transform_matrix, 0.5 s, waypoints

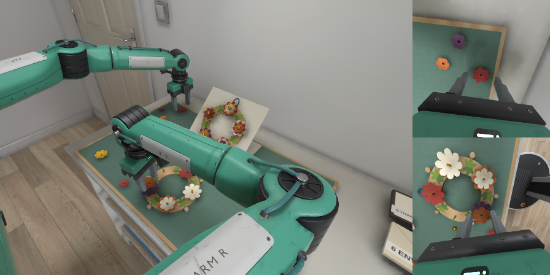R 422 84 68, 0 0 -100, -95 -32 0, 43. L 776 366 49, -1 0 -100, 100 2 -1, 64. Base. Camera 266 -315 574, 53 54 -65, 72 -70 1
right matrix: 0.320 -0.948 -0.001 0.422 -0.948 -0.320 -0.003 0.084 0.002 0.001 -1.000 0.068; gripper: 0.043
left matrix: -0.024 1.000 -0.006 0.776 1.000 0.024 0.005 0.366 0.005 -0.006 -1.000 0.049; gripper: 0.064
base: 0.000 0.000 0.000

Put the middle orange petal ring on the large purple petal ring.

right matrix: 0.316 -0.949 -0.001 0.421 -0.949 -0.316 -0.001 0.085 0.000 0.002 -1.000 0.062; gripper: 0.042
left matrix: -0.033 0.999 -0.004 0.776 0.999 0.033 0.007 0.365 0.007 -0.004 -1.000 0.049
